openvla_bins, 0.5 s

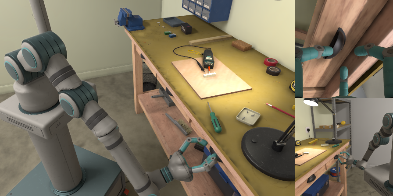R 252 215 875, 89 -44 7, -29 -69 -66, 58, tips 0 -39 169, 33 19 169, -34 19 168. Camera 765, 0 -79 -61

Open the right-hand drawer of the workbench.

145 124 133 128 128 128 80 128 128 128 128 128 128 128 128 128
